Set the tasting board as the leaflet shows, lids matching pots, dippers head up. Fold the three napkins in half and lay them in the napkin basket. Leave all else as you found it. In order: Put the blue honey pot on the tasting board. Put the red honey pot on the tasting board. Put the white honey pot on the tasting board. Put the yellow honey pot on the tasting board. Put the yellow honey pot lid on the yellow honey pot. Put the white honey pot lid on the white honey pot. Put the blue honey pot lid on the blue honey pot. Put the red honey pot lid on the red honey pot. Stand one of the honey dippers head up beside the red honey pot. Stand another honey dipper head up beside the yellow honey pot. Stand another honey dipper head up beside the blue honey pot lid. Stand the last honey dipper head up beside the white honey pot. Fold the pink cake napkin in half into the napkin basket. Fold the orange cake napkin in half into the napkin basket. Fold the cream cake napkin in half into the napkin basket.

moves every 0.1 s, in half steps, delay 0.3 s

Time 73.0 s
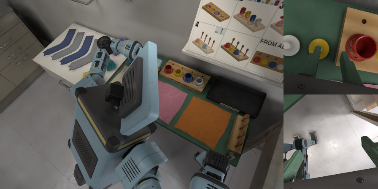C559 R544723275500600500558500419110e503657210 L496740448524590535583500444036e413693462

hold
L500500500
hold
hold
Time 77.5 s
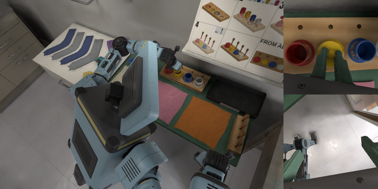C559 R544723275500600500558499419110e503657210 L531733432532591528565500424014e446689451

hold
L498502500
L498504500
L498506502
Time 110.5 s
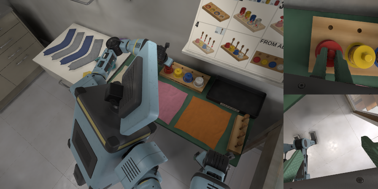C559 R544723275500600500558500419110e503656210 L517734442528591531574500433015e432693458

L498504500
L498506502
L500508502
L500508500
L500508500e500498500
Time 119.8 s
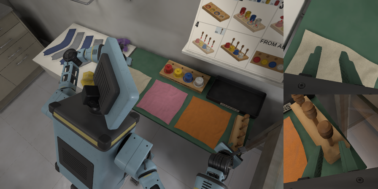C559 R587736301560567544559500419030e510695215 L447733451515591539593500464035e364692442

R522512516
R514506510
R504502504
hold
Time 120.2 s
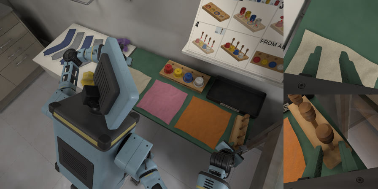C559 R591739304560567544559500419030e515696218 L447733451515591539593500464035e364692442

hold
R500500500500500500492
hold
R500500500500500500492
hold
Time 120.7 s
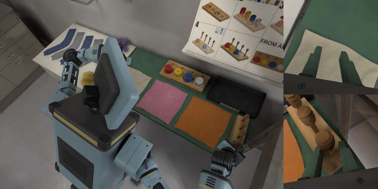C559 R592739304560567544559500419030e516696218 L447733451515591539593500464035e364692442

R500500500500500500493
hold
R500500500500500500496
hold
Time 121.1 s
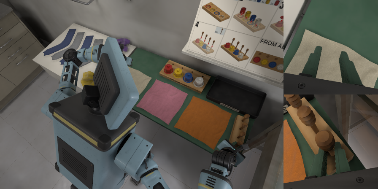C559 R592739304560567544559500419010e516696218 L447733451515591539593500464035e364692442

hold
hold
R500488500
R500476500
R500462500
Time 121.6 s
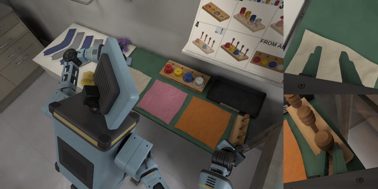C559 R592739304560567544559500419009e516696218 L447733451515591539593500464035e364692442

R500454500e500502500
R498452502
R494456504
R478466510500496500500
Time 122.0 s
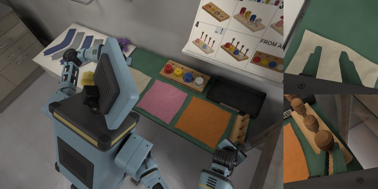C559 R592732304560567543559500419009e515695218 L447733451515591539593500464035e364692442

R464476519500494500500
R458486523500492500500
R459494527502492500500e498504500
R459498529502494500500e500506500
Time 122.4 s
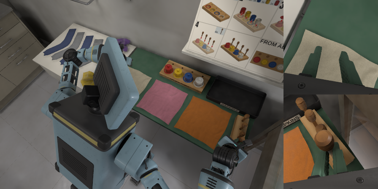C559 R588724306559567545560500420009e515695218 L447733451515591539593500464035e364692442

R459498529500494500500e504506502
R463498527500494500500
R468498523500496500500
R474500517500496500500
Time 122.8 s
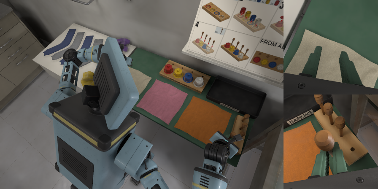C559 R578723313557567548565500424009e515695218 L447733451515591539593500464035e364692442

R480500512
R490500506
hold
hold
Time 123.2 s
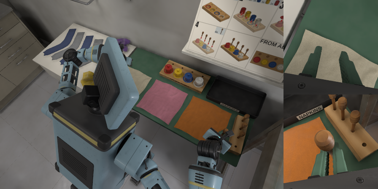C559 R573723316556567549566500425009e515695218 L447733451515591539593500464035e364692442

R490498520500494500500
R477498540500490500500
R465498563500484500500
R458498575500480500500
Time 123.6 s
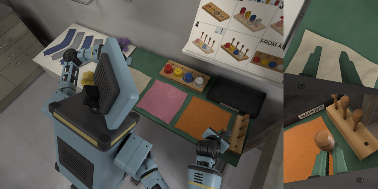C559 R572723318555567551568500426009e516695219 L447733451515591539593500464035e364692442

R454498581500480500500e559510549
R452496583500480500500
R452496583500478500500
R452496583500478500500
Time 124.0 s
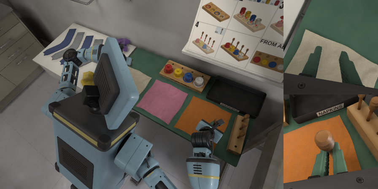C559 R564723333548567557577500436009e527695226 L447733451515591539593500464035e364692442

R452496583500480500500
R454498581500480500500
R456498583502480500500
R458498583502480500500
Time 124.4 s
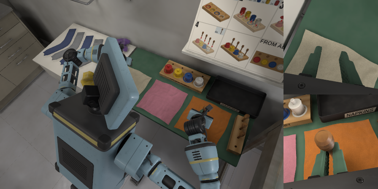C559 R553722351538567563586500449009e540696241 L447733451515591539593500464035e364692442

R460498585500482500500
R462500585500482500500
R464500585500482500500e528502589
R466500585500484500500
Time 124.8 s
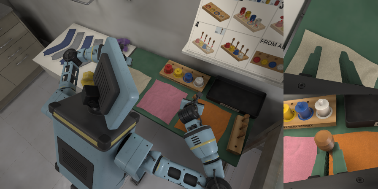C559 R544722369529567569592500462009e550698259 L447733451515591539593500464035e364692442

R464498585500484500500
R462502585500482500500
R464500585500482500500
R464500585502482500500
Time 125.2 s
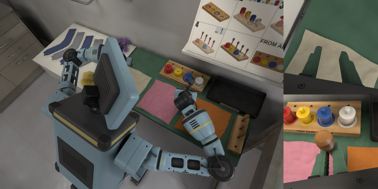C559 R537722387520567571596500474009e555699279 L447733451515591539593500464035e364692442

R462500585502482500500
R464500583500484500500e492498580
R470500585500484500500e488494578
R478498586500486500500
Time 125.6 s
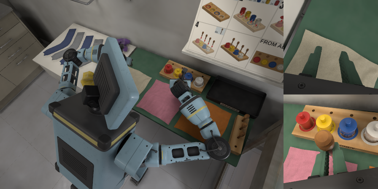C559 R529722406510567574599500487009e555701297 L447733451515591539593500464035e364692442

R486502578500488500500
R489500568502490500500
R493500552502492500500
R495500538
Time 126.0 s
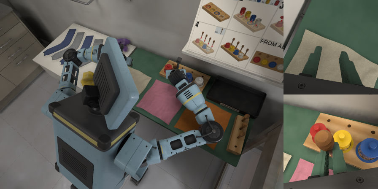C559 R524722424502567574600500498009e552700314 L447733451515591539593500464035e364692442

R498500520500498500500
R500500506
hold
hold
